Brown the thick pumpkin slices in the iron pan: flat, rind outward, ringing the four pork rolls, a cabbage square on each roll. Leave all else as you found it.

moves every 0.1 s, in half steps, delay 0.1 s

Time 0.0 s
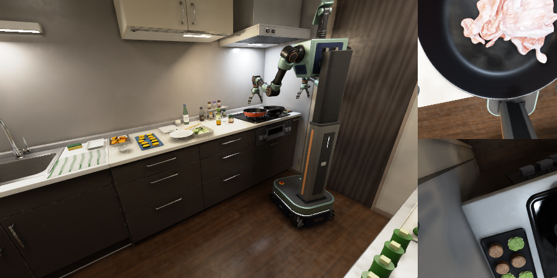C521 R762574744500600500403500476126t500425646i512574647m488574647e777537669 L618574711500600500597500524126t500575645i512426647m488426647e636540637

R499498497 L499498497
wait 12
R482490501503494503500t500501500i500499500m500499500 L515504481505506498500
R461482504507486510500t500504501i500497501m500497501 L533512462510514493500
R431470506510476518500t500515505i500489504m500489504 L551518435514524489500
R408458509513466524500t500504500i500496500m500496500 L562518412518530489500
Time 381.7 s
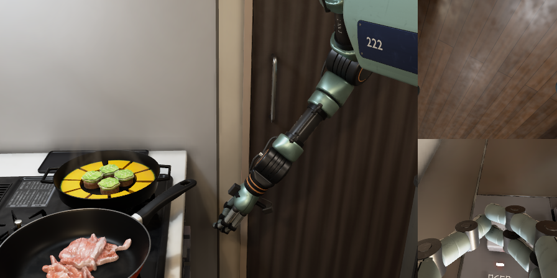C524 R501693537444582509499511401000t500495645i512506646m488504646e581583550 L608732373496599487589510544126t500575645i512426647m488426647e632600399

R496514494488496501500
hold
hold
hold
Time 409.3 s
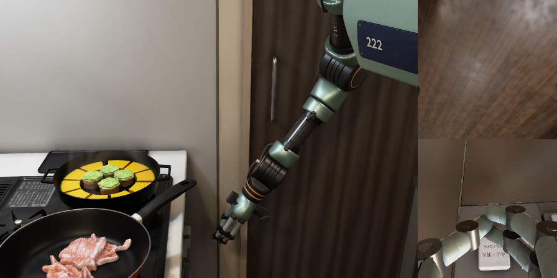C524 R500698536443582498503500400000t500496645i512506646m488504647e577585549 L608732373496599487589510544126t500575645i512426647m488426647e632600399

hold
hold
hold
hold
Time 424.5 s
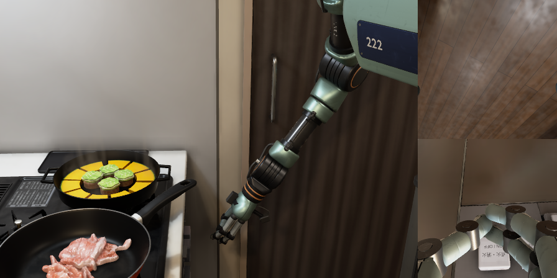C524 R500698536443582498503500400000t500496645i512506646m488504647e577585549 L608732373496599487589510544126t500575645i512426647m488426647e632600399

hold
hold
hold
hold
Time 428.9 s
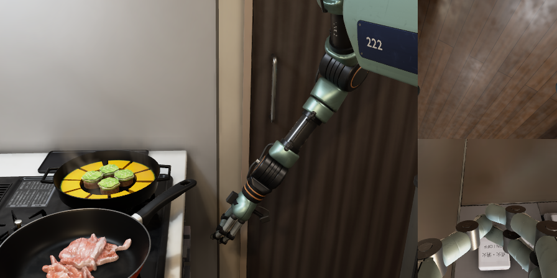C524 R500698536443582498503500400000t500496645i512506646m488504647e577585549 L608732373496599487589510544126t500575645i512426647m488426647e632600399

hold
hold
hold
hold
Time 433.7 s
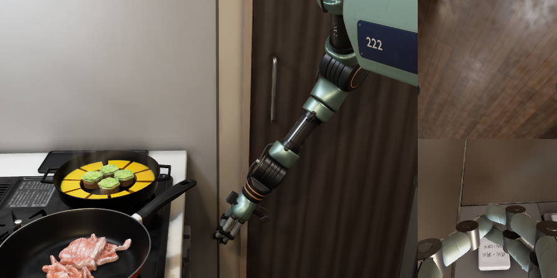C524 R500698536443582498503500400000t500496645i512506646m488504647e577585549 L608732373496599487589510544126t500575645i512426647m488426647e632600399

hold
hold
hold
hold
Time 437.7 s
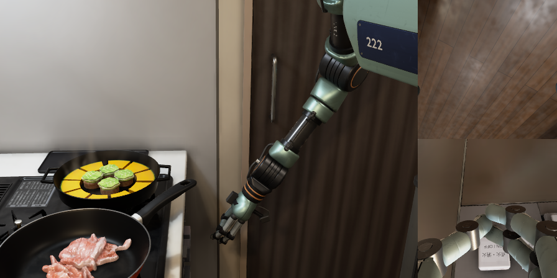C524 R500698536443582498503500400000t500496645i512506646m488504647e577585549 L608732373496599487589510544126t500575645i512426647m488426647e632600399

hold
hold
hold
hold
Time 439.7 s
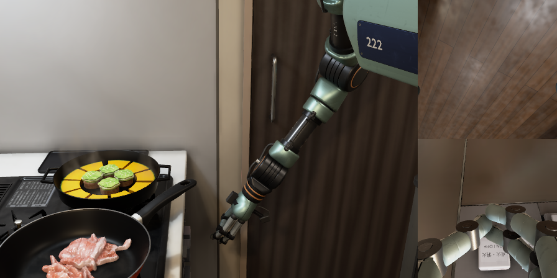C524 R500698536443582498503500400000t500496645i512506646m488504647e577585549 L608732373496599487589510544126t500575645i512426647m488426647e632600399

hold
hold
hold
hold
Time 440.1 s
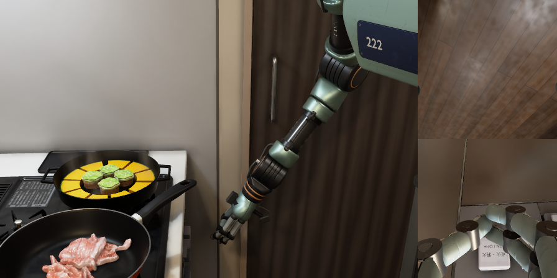C524 R500698536443582498503500400000t500496645i512506646m488504647e577585549 L608732373496599487589510544126t500575645i512426647m488426647e632600399

hold
hold
hold
hold
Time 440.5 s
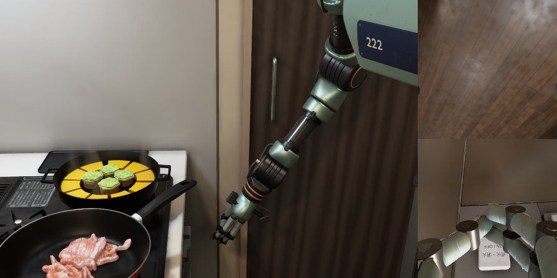C524 R500698536443582498503500400000t500496645i512506646m488504647e577585549 L608732373496599487589510544126t500575645i512426647m488426647e632600399

hold
hold
hold
hold
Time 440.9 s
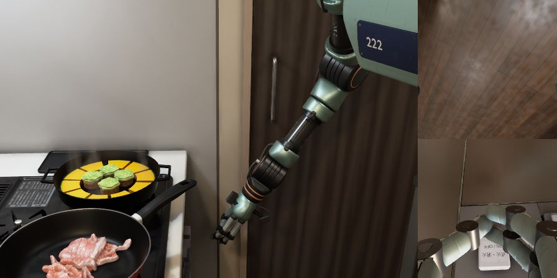C524 R500698536443582498503500400000t500496645i512506646m488504647e577585549 L608732373496599487589510544126t500575645i512426647m488426647e632600399

hold
hold
hold
hold
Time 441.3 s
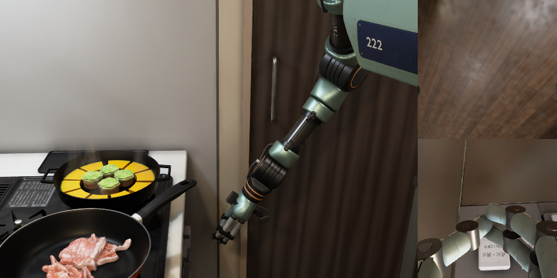C524 R500698536443582498503500400000t500496645i512506646m488504647e577585549 L608732373496599487589510544126t500575645i512426647m488426647e632600399

hold
hold
hold
hold
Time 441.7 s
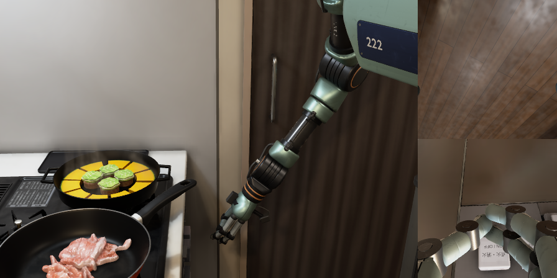C524 R500698536443582498503500400000t500496645i512506646m488504647e577585549 L608732373496599487589510544126t500575645i512426647m488426647e632600399

hold
hold
hold
hold
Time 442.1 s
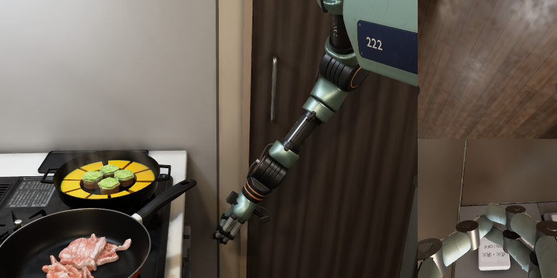C524 R500698536443582498503500400000t500496645i512506646m488504647e577585549 L608732373496599487589510544126t500575645i512426647m488426647e632600399

hold
hold
hold
hold
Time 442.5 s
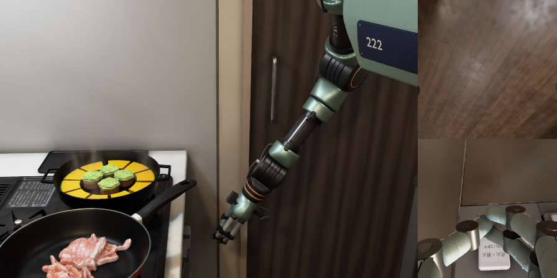C524 R500698536443582498503500400000t500496645i512506646m488504647e577585549 L608732373496599487589510544126t500575645i512426647m488426647e632600399

hold
hold
hold
hold
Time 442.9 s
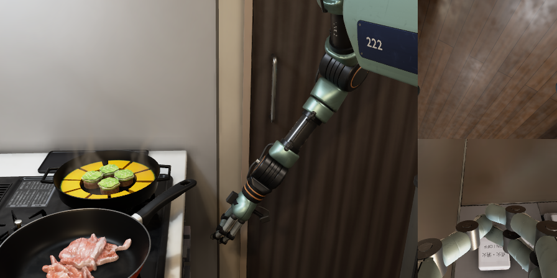C524 R500698536443582498503500400000t500496645i512506646m488504647e577585549 L608732373496599487589510544126t500575645i512426647m488426647e632600399

hold
hold
hold
hold
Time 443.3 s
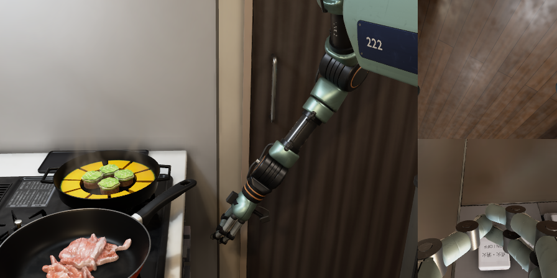C524 R500698536443582498503500400000t500496645i512506646m488504647e577585549 L608732373496599487589510544126t500575645i512426647m488426647e632600399

hold
hold
hold
hold
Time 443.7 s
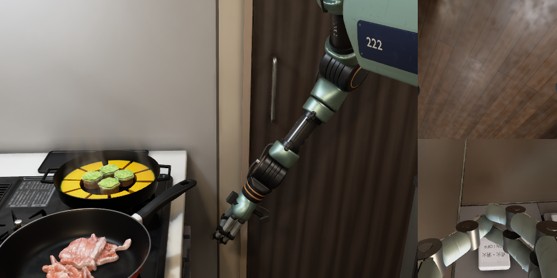C524 R500698536443582498503500400000t500496645i512506646m488504647e577585549 L608732373496599487589510544126t500575645i512426647m488426647e632600399

hold
hold
hold
hold
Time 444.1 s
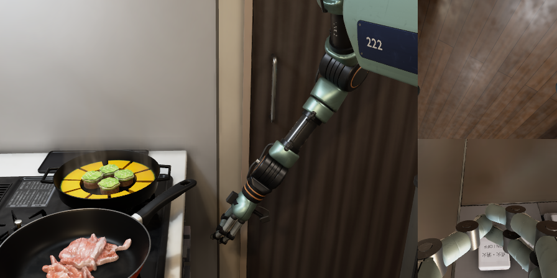C524 R500698536443582498503500400000t500496645i512506646m488504647e577585549 L608732373496599487589510544126t500575645i512426647m488426647e632600399

hold
hold
hold
hold
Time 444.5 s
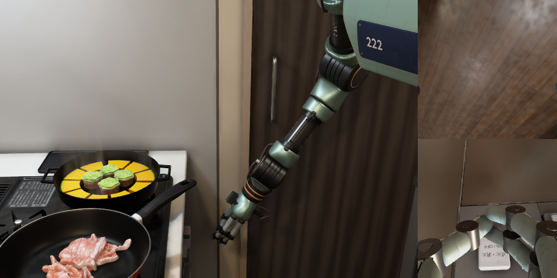C524 R500698536443582498503500400000t500496645i512506646m488504647e577585549 L608732373496599487589510544126t500575645i512426647m488426647e632600399

hold
hold
hold
hold
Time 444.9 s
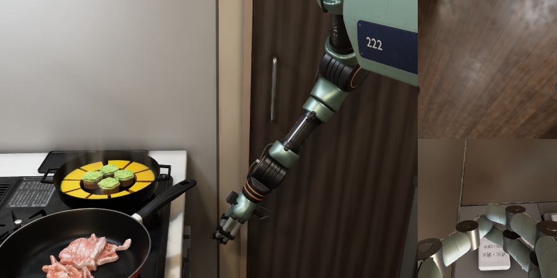C524 R500698536443582498503500400000t500496645i512506646m488504647e577585549 L608732373496599487589510544126t500575645i512426647m488426647e632600399

hold
hold
hold
hold
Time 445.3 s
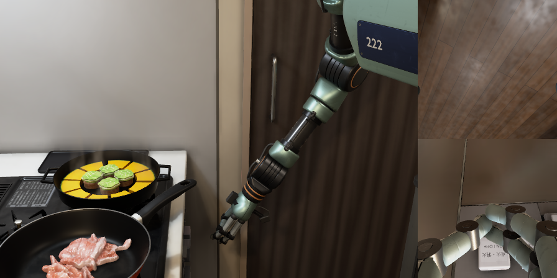C524 R500698536443582498503500400000t500496645i512506646m488504647e577585549 L608732373496599487589510544126t500575645i512426647m488426647e632600399

hold
hold
hold
hold
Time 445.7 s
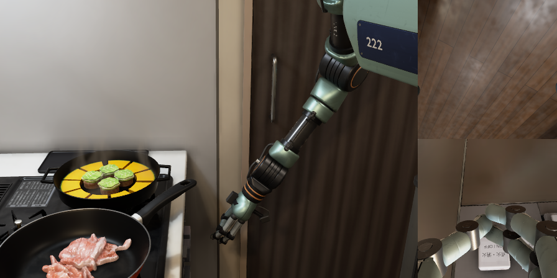C524 R500698536443582498503500400000t500496645i512506646m488504647e577585549 L608732373496599487589510544126t500575645i512426647m488426647e632600399

hold
hold
hold
hold
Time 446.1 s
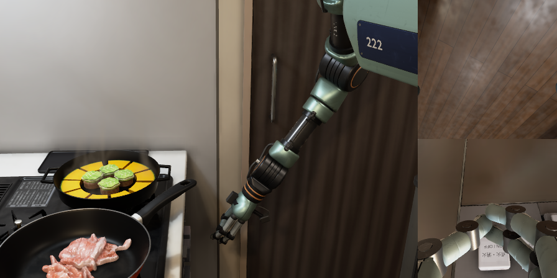C524 R500698536443582498503500400000t500496645i512506646m488504647e577585549 L608732373496599487589510544126t500575645i512426647m488426647e632600399

hold
hold
hold
hold
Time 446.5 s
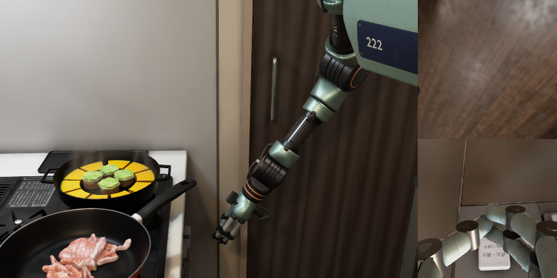C524 R500698536443582498503500400000t500496645i512506646m488504647e577585549 L608732373496599487589510544126t500575645i512426647m488426647e632600399

hold
hold
hold
hold
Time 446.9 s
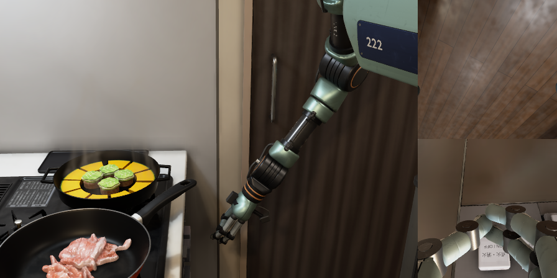C524 R500698536443582498503500400000t500496645i512506646m488504647e577585549 L608732373496599487589510544126t500575645i512426647m488426647e632600399

hold
hold
hold
hold
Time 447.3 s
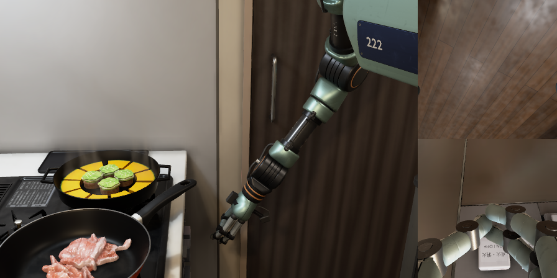C524 R500698536443582498503500400000t500496645i512506646m488504647e577585549 L608732373496599487589510544126t500575645i512426647m488426647e632600399

hold
hold
hold
hold
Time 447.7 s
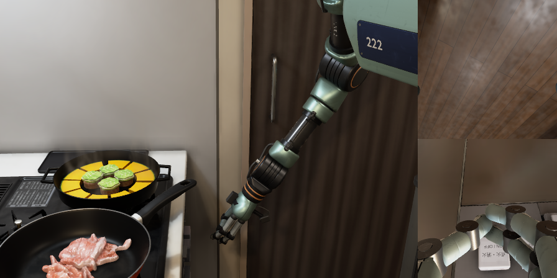C524 R500698536443582498503500400000t500496645i512506646m488504647e577585549 L608732373496599487589510544126t500575645i512426647m488426647e632600399

hold
hold
hold
hold
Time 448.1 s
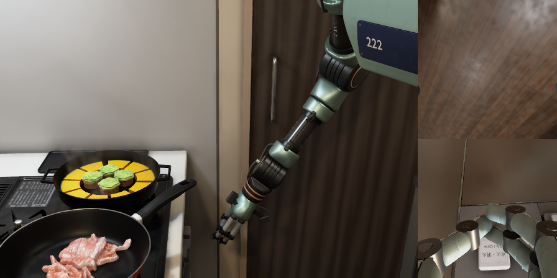C524 R500698536443582498503500400000t500496645i512506646m488504647e577585549 L608732373496599487589510544126t500575645i512426647m488426647e632600399

hold
hold
hold
hold
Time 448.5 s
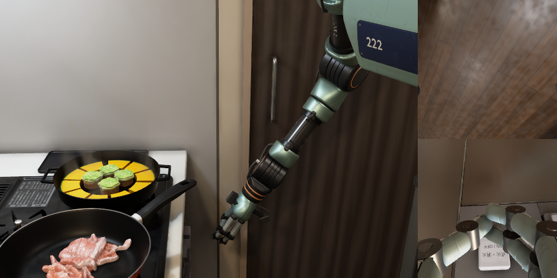C524 R500698536443582498503500400000t500496645i512506646m488504647e577585549 L608732373496599487589510544126t500575645i512426647m488426647e632600399

hold
hold
hold
hold
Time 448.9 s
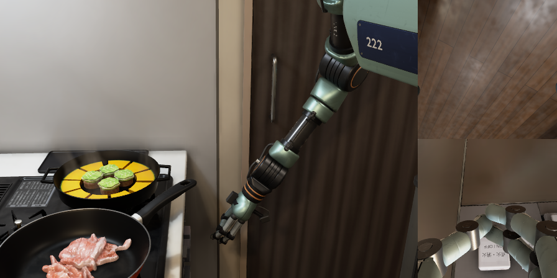C524 R500698536443582498503500400000t500496645i512506646m488504647e577585549 L608732373496599487589510544126t500575645i512426647m488426647e632600399

hold
hold
hold
hold
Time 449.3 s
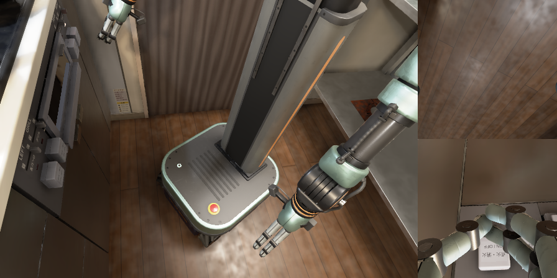C555 R430621426444582487522500403000t500496645i512506646m488504647e504508454 L568655288498599486579510561126t500575645i512426647m488426647e587523318

hold
hold
hold
hold
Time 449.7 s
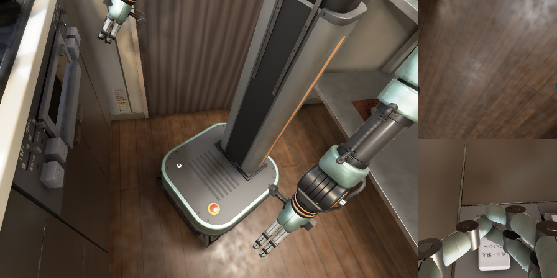C555 R430621426444582487522500403000t500496645i512506646m488504647e504508454 L568655288498599486579510561126t500575645i512426647m488426647e587523318

hold
hold
hold
hold
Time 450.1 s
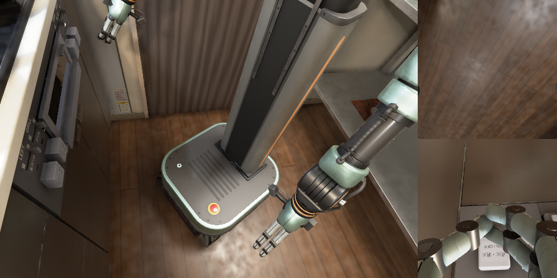C555 R430621426444582487522500403000t500496645i512506646m488504647e504508454 L568655288498599486579510561126t500575645i512426647m488426647e587523318

hold
hold
hold
hold
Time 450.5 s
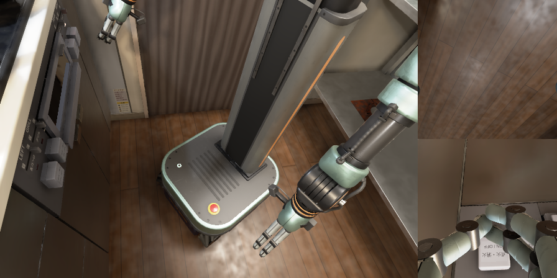C555 R430621426444582487522500403000t500496645i512506646m488504647e504508454 L568655288498599486579510561126t500575645i512426647m488426647e587523318

hold
hold
hold
hold
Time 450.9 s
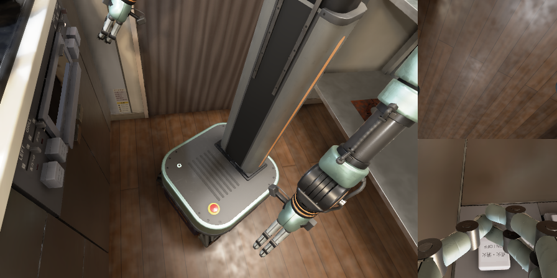C555 R430621426444582487522500403000t500496645i512506646m488504647e504508454 L568655288498599486579510561126t500575645i512426647m488426647e587523318

hold
hold
hold
hold
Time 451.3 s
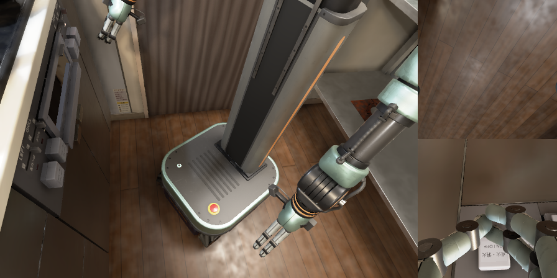C555 R430621426444582487522500403000t500496645i512506646m488504647e504508454 L568655288498599486579510561126t500575645i512426647m488426647e587523318

hold
hold
hold
hold
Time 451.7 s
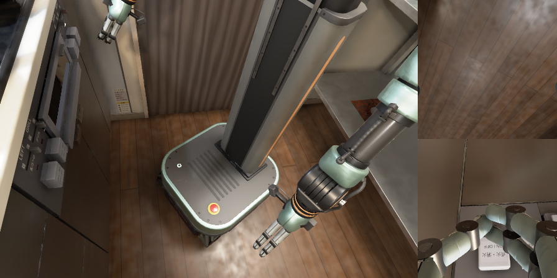C555 R430621426444582487522500403000t500496645i512506646m488504647e504508454 L568655288498599486579510561126t500575645i512426647m488426647e587523318

hold
hold
hold
hold
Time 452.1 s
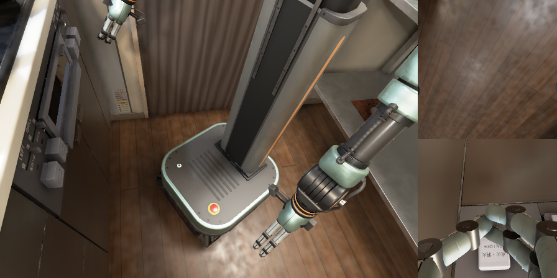C555 R430621426444582487522500403000t500496645i512506646m488504647e504508454 L568655288498599486579510561126t500575645i512426647m488426647e587523318

hold
hold
hold
hold
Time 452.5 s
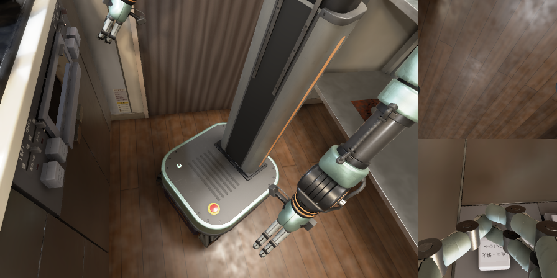C555 R430621426444582487522500403000t500496645i512506646m488504647e504508454 L568655288498599486579510561126t500575645i512426647m488426647e587523318

hold
hold
hold
hold
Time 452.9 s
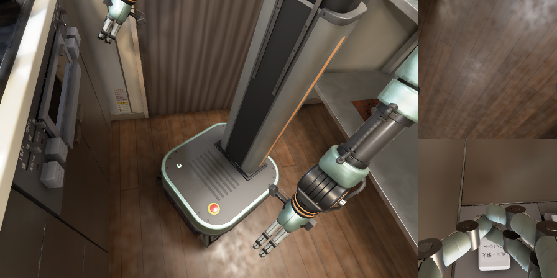C555 R430621426444582487522500403000t500496645i512506646m488504647e504508454 L568655288498599486579510561126t500575645i512426647m488426647e587523318

hold
hold
hold
hold
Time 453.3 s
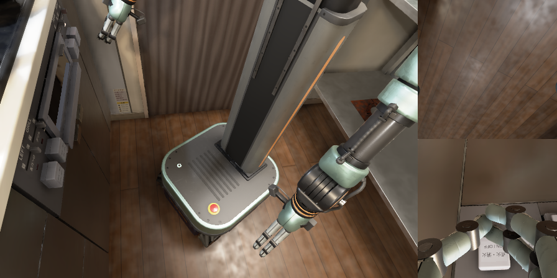C555 R430621426444582487522500403000t500496645i512506646m488504647e504508454 L568655288498599486579510561126t500575645i512426647m488426647e587523318

hold
hold
hold
hold
